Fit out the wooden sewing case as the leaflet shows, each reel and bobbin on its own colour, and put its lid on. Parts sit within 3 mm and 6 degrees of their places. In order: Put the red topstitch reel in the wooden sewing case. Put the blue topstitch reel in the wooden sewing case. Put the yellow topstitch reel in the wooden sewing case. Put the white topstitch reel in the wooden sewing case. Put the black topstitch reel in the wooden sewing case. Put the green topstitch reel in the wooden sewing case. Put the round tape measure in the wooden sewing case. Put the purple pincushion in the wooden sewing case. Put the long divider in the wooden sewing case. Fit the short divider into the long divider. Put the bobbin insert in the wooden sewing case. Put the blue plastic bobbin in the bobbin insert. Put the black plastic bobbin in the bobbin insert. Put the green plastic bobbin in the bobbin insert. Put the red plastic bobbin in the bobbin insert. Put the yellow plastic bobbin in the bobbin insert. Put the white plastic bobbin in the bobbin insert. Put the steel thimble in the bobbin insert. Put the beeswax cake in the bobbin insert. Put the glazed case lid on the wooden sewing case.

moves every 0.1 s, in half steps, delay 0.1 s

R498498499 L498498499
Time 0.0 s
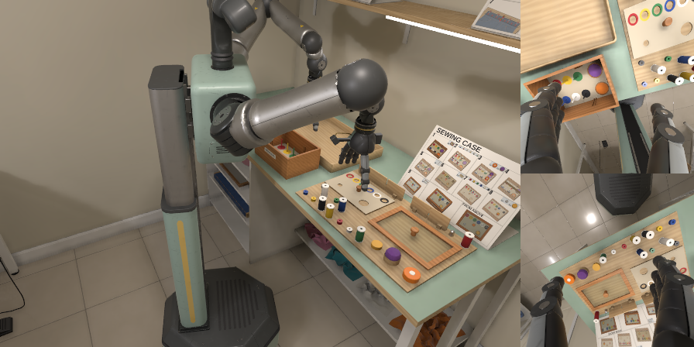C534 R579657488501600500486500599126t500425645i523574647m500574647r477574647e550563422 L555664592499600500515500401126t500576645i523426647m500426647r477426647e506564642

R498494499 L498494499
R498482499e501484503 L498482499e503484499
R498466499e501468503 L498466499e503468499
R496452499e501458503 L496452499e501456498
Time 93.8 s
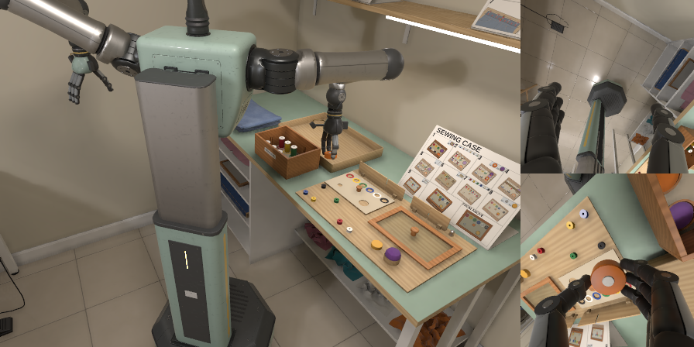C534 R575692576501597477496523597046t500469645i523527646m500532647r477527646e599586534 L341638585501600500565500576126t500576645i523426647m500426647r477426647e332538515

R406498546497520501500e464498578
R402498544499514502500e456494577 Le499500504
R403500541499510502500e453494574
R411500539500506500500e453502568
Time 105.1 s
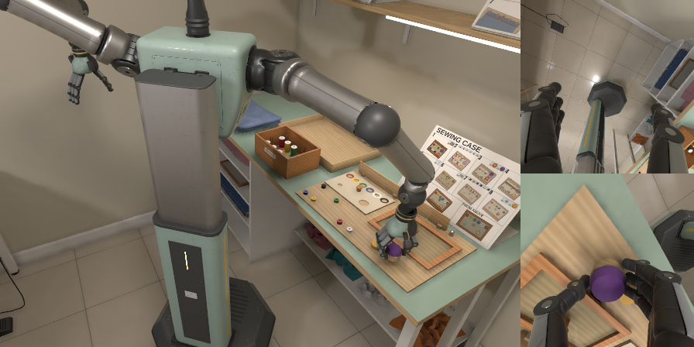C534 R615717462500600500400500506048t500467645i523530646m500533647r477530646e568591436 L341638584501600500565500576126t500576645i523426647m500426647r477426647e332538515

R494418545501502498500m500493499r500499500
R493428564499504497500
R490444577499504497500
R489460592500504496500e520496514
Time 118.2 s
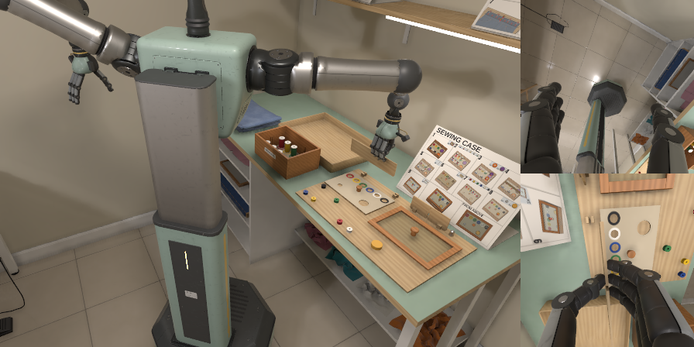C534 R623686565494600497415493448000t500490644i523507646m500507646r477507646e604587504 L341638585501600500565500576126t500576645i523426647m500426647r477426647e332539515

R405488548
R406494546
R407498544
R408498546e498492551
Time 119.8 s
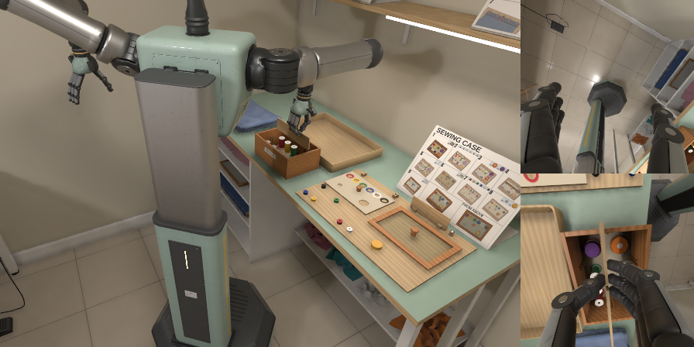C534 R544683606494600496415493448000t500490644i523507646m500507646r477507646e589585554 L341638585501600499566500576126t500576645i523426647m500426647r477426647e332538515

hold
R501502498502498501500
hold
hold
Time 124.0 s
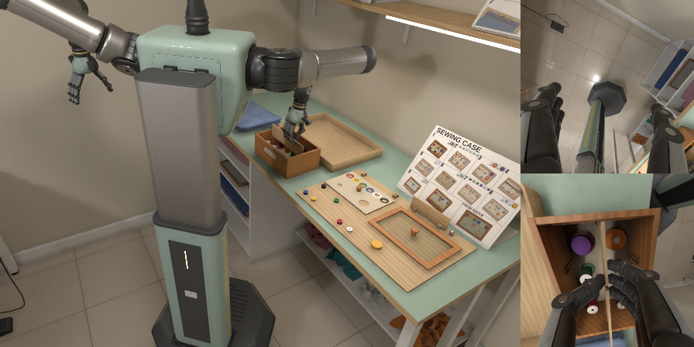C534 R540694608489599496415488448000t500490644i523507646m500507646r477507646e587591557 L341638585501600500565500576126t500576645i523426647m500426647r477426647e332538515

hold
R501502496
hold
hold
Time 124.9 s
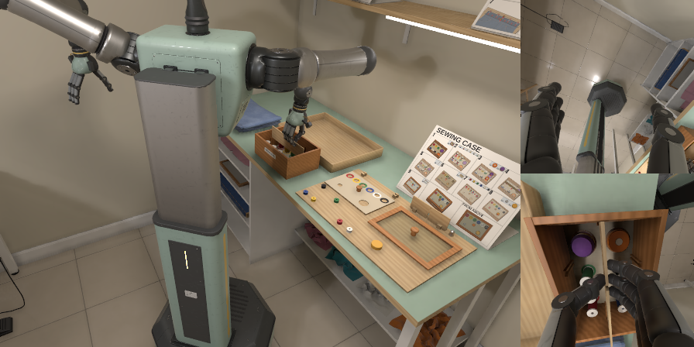C534 R541697608489599497416489446000t500490644i523507646m500507646r477507646e587592557 L341638585501600500565500576126t500576645i523426647m500426647r477426647e332538515

R499510497
R501510498
R503510499
R501510498
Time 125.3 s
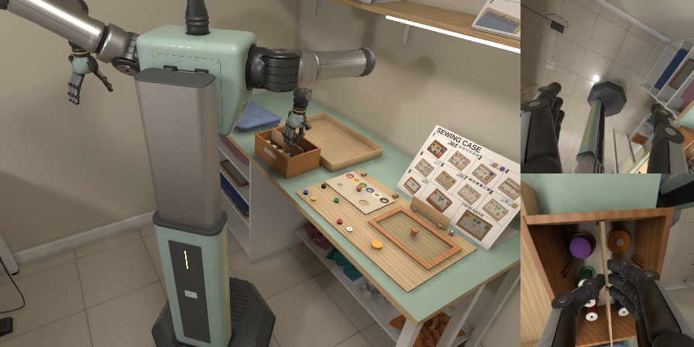C534 R541700608489599497416489446000t500490644i523507646m500507646r477507646e586594557 L341638585501600500566500576126t500576645i523426647m500426647r477426647e332538515

R501510496
R501508498
R501508498
R501510498
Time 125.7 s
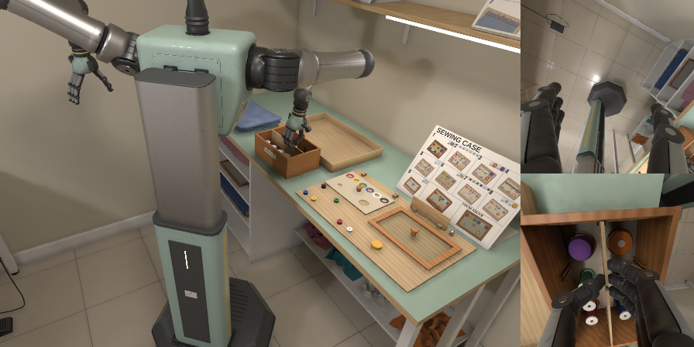C534 R541702608489599497416489446000t500490644i523507646m500507646r477507646e586595557 L341638585501600500566500576126t500576645i523426647m500426647r477426647e332538515

R501510498
R501510498
R501510498
R501510498
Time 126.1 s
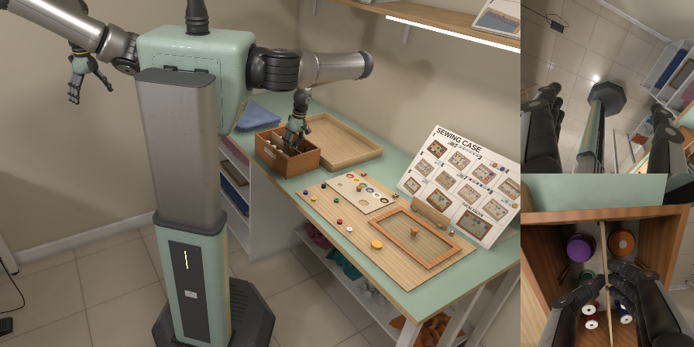C534 R541705608489599497416489446000t500490644i523507646m500507646r477507646e586596558 L341638585501600500565500576126t500576645i523426647m500426647r477426647e332538515

R501510498
R501508498
R501508498
R501510496
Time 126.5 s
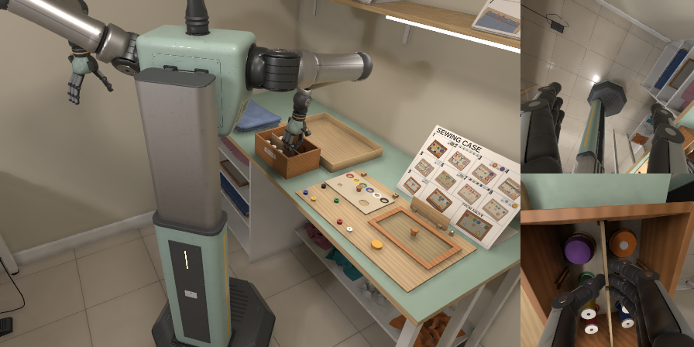C534 R541707608489599497416489446000t500490644i523507646m500507646r477507646e585598558 L341638585501600500566500576126t500576645i523426647m500426647r477426647e332538515

R501510496
R501510498
R501510498
R501510498
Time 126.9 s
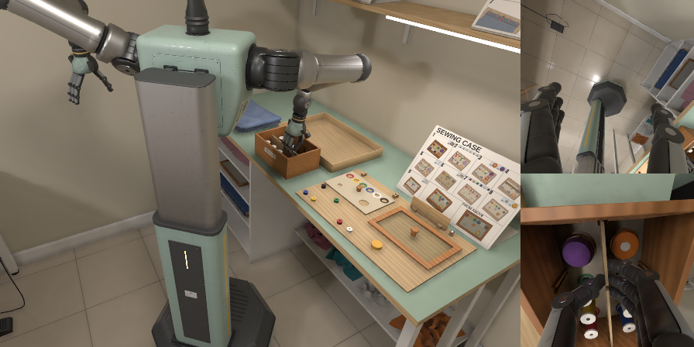C534 R541709608489599497416489446000t500490644i523507646m500507646r477507646e584599559 L341638585501600500566500576126t500576645i523426647m500426647r477426647e332538515

R501508498
R501504498
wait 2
Rt500507497i500496498m500495498r500495497
Rt500502499i500499499m500499499r500499499
Rt500499500i500501500m500501500r500501500
hold
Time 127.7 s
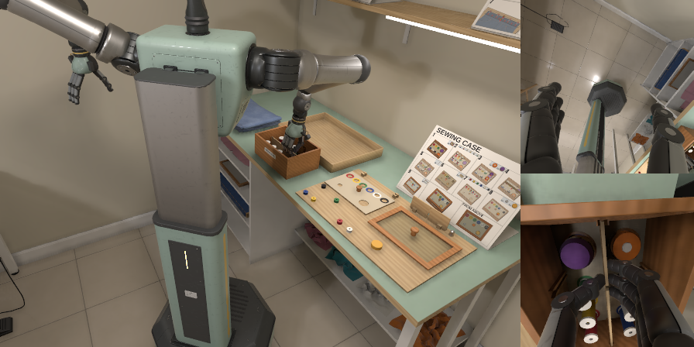C534 R541711608489599497416489446001t500489644i523508646m500508646r477508646e584600559 L341638585501600500565500576126t500576645i523426647m500426647r477426647e332538515

Rt500499500i500501500m500501500r500501500
Rt500499500i500501500m500501500r500501500
Rt500497500i500504500m500504500r500504500
Rt500496500
Ri500504500m500504500r500504500
Rt500498500m500503500r500503500
R501494498i500502500
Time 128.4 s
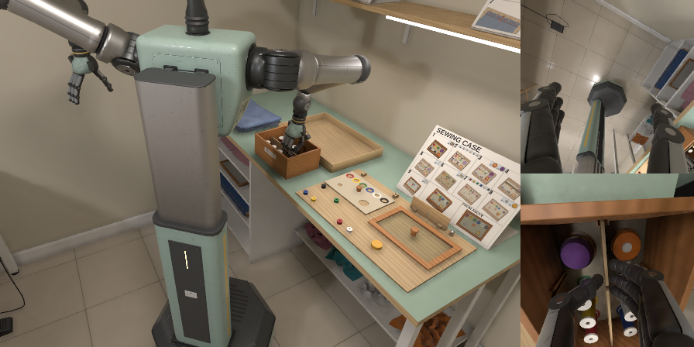C534 R541711608489599497416489446009t500485644i523512646m500512647r477512646e584600559 L341638585501600500566500576126t500576645i523426647m500426647r477426647e332538515

R501476498r500502500
R501456496t500498500i500503500m500503500r500503500
R511440489e518462487
R523436479
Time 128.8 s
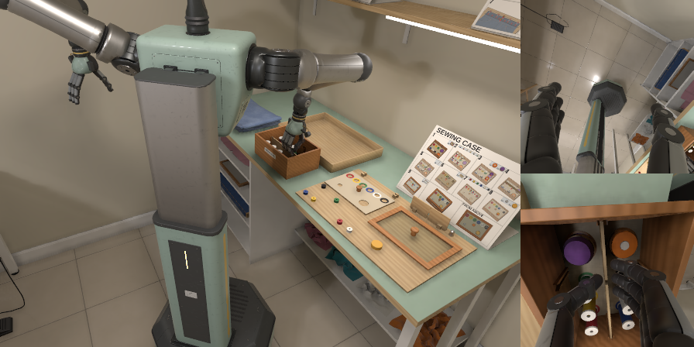C534 R541708608489599497416489446012t500485644i523514646m500514647r477514646e585598558 L341638585501600499566500576126t500576645i523426647m500426647r477426647e332538515

R547444460
R569456447
R582474437
R585484434
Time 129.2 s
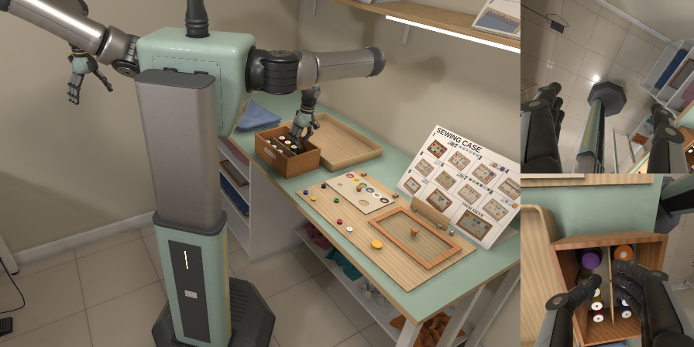C534 R550695601489599497416490446016t500483645i523516646m500516647r477516646e593590547 L341638585501600499565500576126t500576645i523426647m500426647r477426647e332539514

R588492431498500499500e532488416
R588496431e527488418
R587498432
R585498434
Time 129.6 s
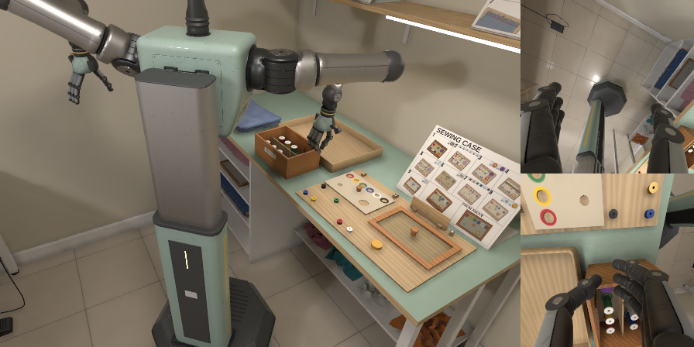C534 R570692586489599497416489446016t500483645i523516646m500516647r477516646e601588527 L341638585501600500566500576126t500576645i523426647m500426647r477426647e332538515

R586498430499500497500
R588500431
R585500434501500498500
R587498432
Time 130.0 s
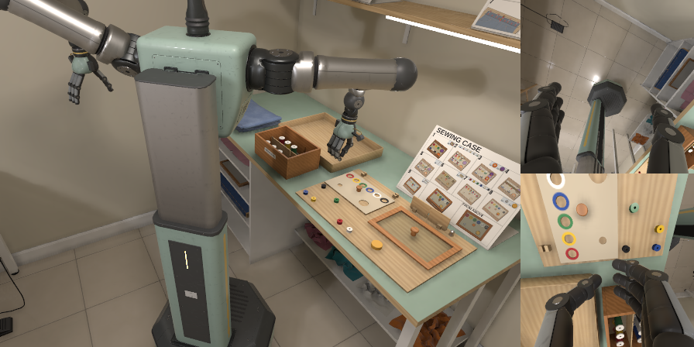C534 R588692571490599496416490446016t500483645i523516646m500516647r477516646e603588509 L341638585501600500566500576126t500576645i523426647m500426647r477426647e332539515

R586498432
R585500434499502497500
R585500434
R586498432
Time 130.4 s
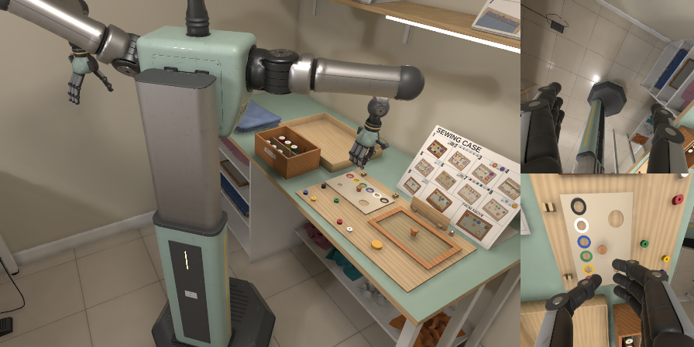C534 R608692556491599496416490447016t500483645i523516646m500516647r477516646e603589494 L341638585501600500566500576126t500576645i523426647m500426647r477426647e332539515

R586498430501500498500
R585498434501500496500
R586498432
R584500431
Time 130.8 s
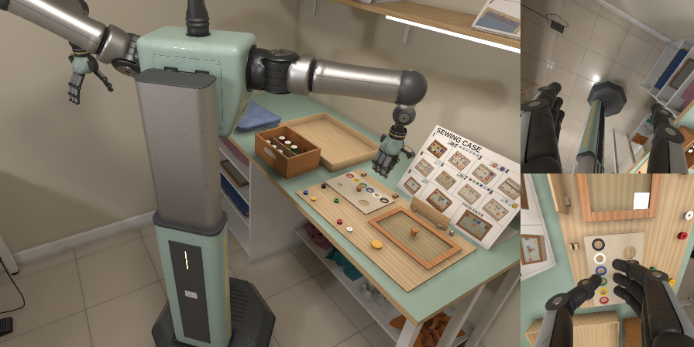C534 R625692544491600497416491447016t500483645i523516646m500516647r477516646e601589486 L341638585501600500566500576126t500576645i523426647m500426647r477426647e332539515

R586500432
R587502432499500497500
R584506436
R584512436
